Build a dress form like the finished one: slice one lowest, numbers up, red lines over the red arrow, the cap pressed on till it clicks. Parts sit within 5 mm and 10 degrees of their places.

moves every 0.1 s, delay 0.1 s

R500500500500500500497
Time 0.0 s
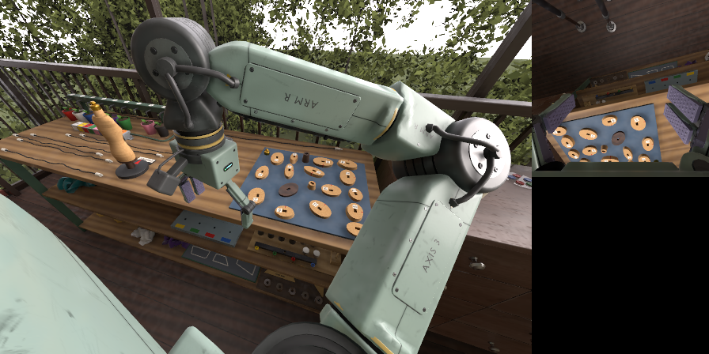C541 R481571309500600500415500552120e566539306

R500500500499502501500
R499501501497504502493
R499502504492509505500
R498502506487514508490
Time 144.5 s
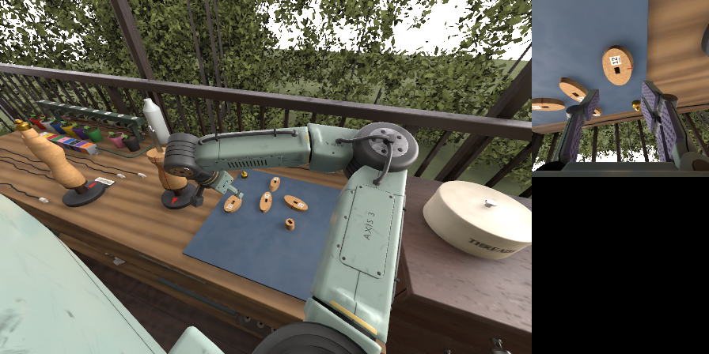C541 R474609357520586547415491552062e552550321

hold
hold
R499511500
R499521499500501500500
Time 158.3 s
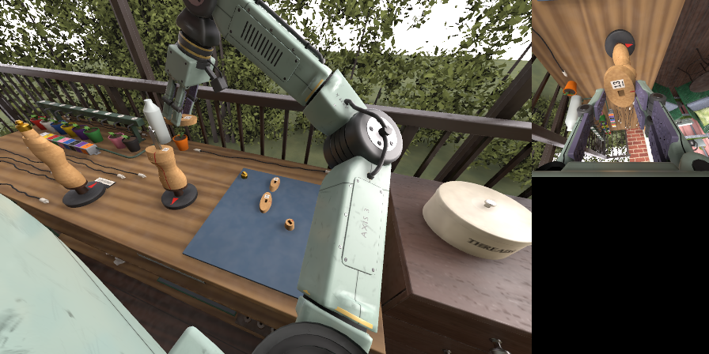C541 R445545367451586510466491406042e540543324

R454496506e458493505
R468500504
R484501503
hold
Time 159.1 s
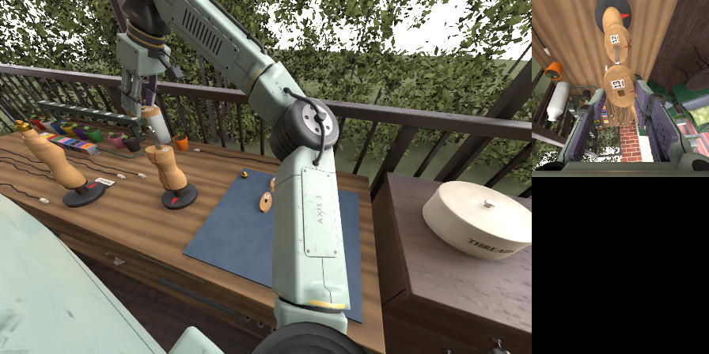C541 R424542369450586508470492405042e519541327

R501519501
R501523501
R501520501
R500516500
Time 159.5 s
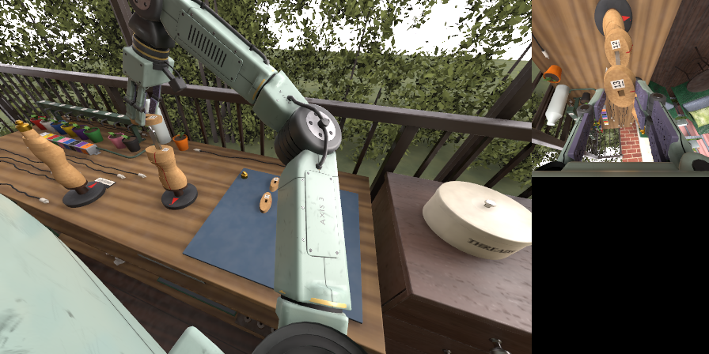C541 R424549369450586508470492405042e522545328

R500514499e507506501
R500515500e508505500
R500517500
R500525500
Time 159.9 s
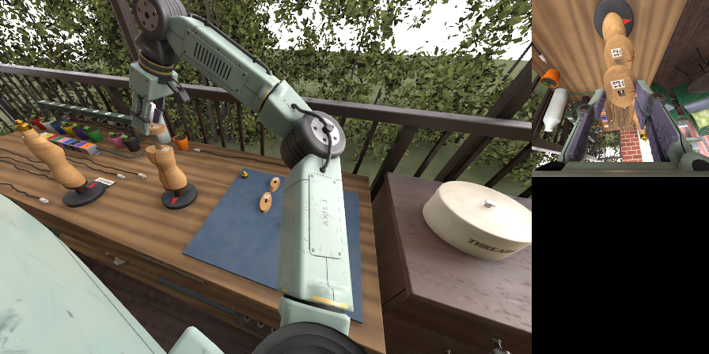C541 R424555369450586508470492405042e525547329

R500532500
R501528501
R500519500
R500510500
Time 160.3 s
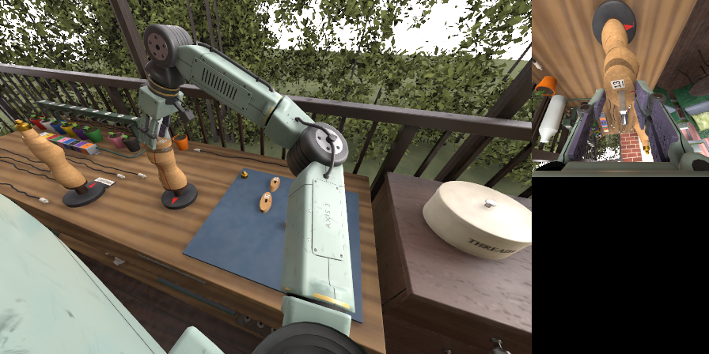C541 R424567369450586508470491405042e528554331

hold
hold
hold
R500500500500500500512
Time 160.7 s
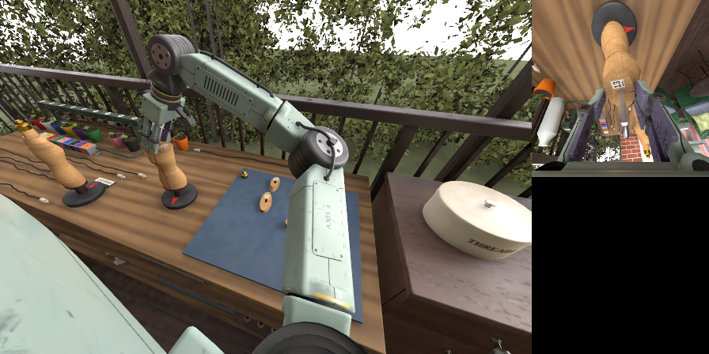C541 R424569369450586508470491405042e529556331

hold
hold
hold
hold
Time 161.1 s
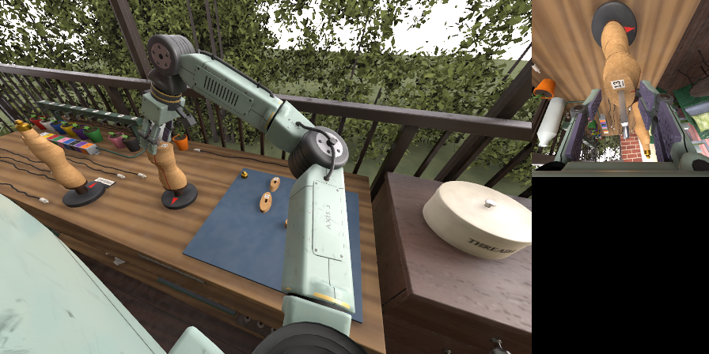C541 R424569369450586508470491405055e529556331

hold
R513498496e514497496
R527496492
R544492488
R553491486499497500500e543506487
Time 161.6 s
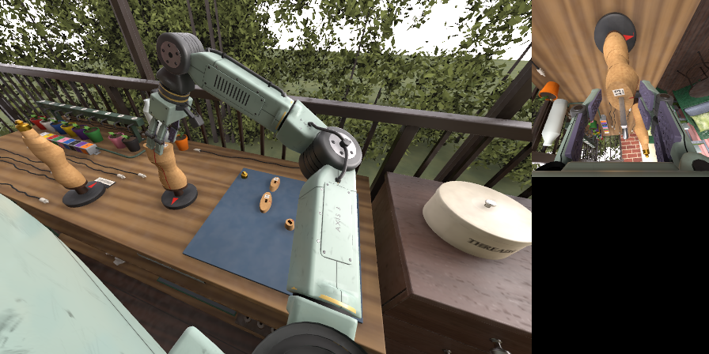C541 R432568367450586508470492405055e535555330

R561488488499487500500e540509487
R563487491500477500497e531513490
R562491495500469500500e521516494
R562499497499464499496e514508495
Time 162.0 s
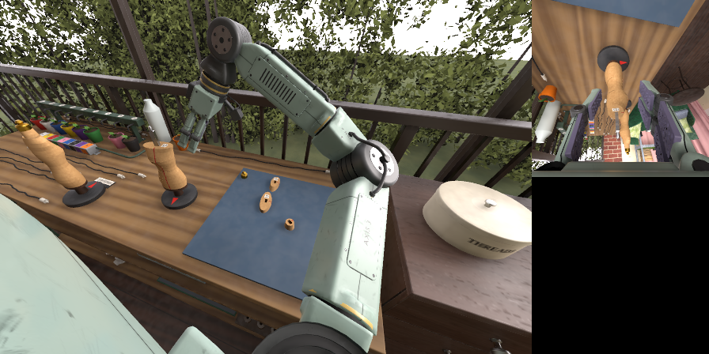C541 R457563363449586497492492401054e551559325

R557514498499462499500e515498491
R552529498500461499500e517493488
R546541498500461499500e514491489
R539548499499463499500e508491492
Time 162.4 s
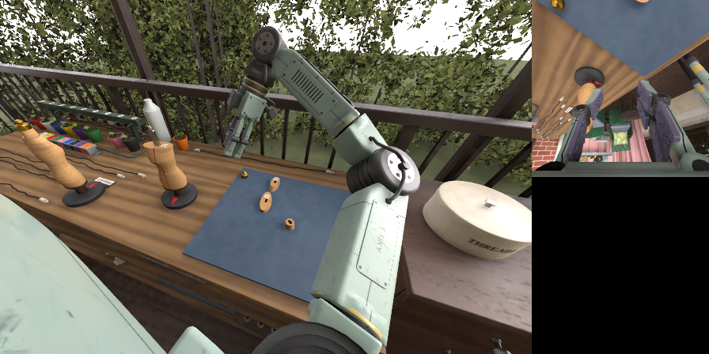C541 R481571362458586471545492411051e559561321

R537551499499463499500e503494496
R536551499500463500497e500495499
R532552499501468500500e501495498
R527552500501475500500e502495497
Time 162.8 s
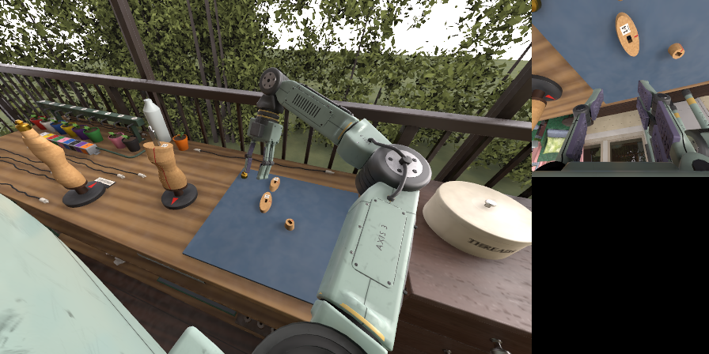C541 R496592361479586453584491446048e561559319

R517543500501485499500e502501499
R508532500500493499500e502506500
R502516500
R500506500
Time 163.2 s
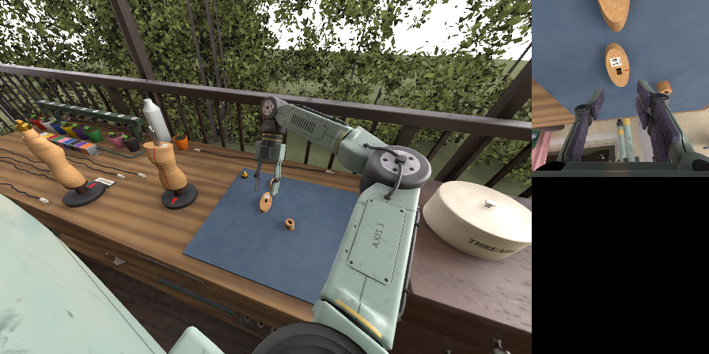C541 R503609361489586450593491463048e562559318

R499500500501500500500
hold
R500501500
R500510500
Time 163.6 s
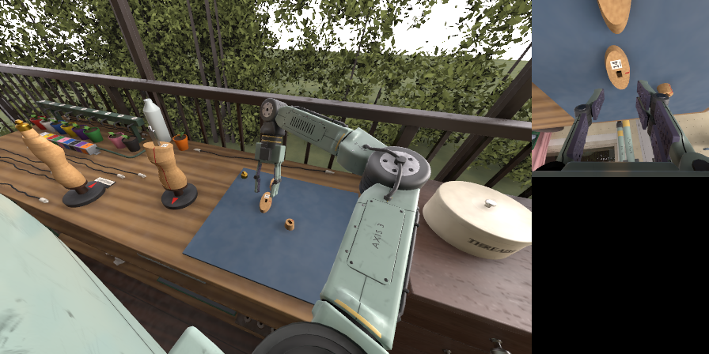C541 R502609361489586451593491463048e562560318

R499520500
R499524500500501500500e503509500
R500521500
R500511499
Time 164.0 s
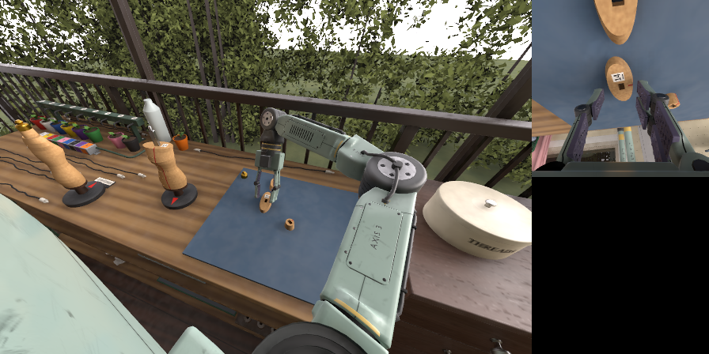C541 R502618361488586451592491463048e563564319

R500504500
hold
R500500500500500500485
hold
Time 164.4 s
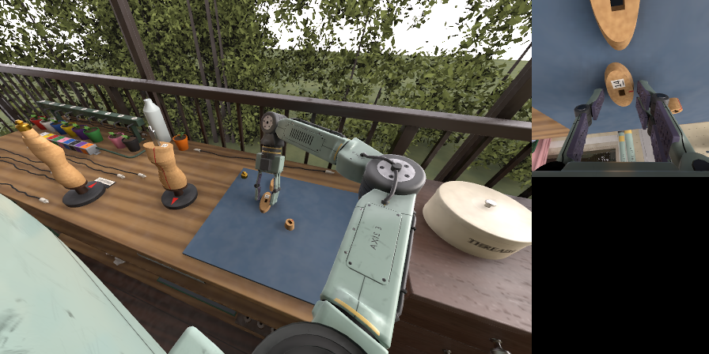C541 R502619361488586451592491462048e563564319

hold
hold
hold
hold
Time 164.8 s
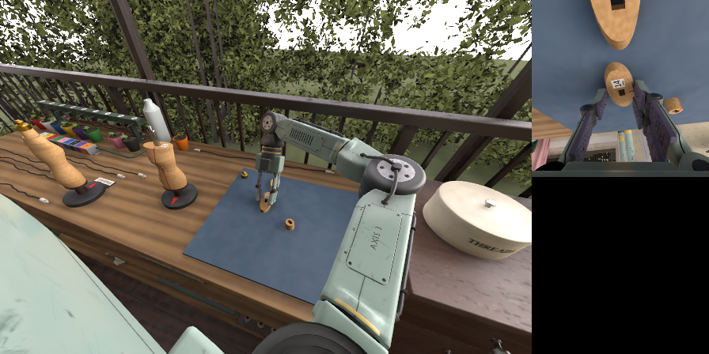C541 R502619361488586451592491462037e563564319

R500500500500500500493
R500500500500500500504
hold
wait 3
R499487500
